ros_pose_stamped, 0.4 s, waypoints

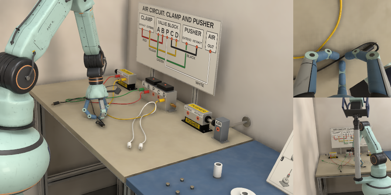R 349 123 1, -2 -21 -98, -91 -40 10, 17, tips 0 -16 133, 14 8 133, -14 8 132. Base. Camera -372 -1275 671, 53 78 -34, 83 -55 4
pose: {position: {x: 0.3490, y: 0.1231, z: 0.0015}, orientation: {x: 0.837, y: -0.538, z: 0.049, w: 0.091}}
gripper: {position: 0.0165}
thumb: {thumb_x: 0.0000, thumb_y: -0.0164, thumb_z: 0.1325}
index: {index_x: 0.0140, index_y: 0.0081, index_z: 0.1328}
middle: {middle_x: -0.0140, middle_y: 0.0083, middle_z: 0.1325}
base: {forward: 0.0000, left: 0.0000, turn_left: 0.000}

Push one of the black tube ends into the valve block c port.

pose: {position: {x: 0.3488, y: 0.1229, z: -0.0034}, orientation: {x: 0.837, y: -0.538, z: 0.049, w: 0.091}}
gripper: {position: 0.0042}
thumb: {thumb_x: 0.0000, thumb_y: -0.0097, thumb_z: 0.1323}
index: {index_x: 0.0113, index_y: 0.0068, index_z: 0.1331}
middle: {middle_x: -0.0081, middle_y: 0.0044, middle_z: 0.1322}
base: {forward: 0.0000, left: -0.0001, turn_left: 0.000}
